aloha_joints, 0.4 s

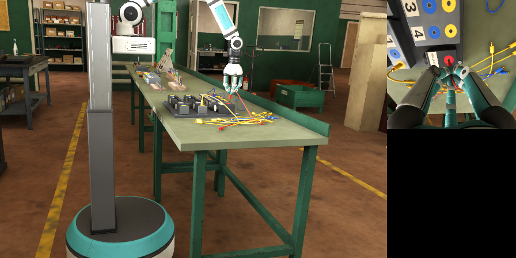R joints 8 47 101 0 32 51, 586 -74 994, 0 0 -100, 52 -85 0, 6, tips 0 -12 148, 9 -6 148, 4 8 146, -8 9 149, -9 -3 145. Torso joints 893. Base. Camera -78 -1717 1259, 26 93 -26, 97 -26 4
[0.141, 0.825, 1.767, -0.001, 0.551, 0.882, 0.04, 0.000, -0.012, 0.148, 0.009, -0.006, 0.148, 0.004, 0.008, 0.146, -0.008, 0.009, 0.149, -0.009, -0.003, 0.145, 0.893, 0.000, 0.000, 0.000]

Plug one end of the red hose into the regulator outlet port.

[0.148, 0.854, 1.759, 0.000, 0.530, 0.874, 0.00, 0.000, -0.010, 0.147, 0.006, -0.005, 0.147, 0.000, 0.004, 0.143, -0.005, 0.006, 0.147, -0.007, -0.002, 0.143, 0.893, 0.000, 0.000, 0.000]
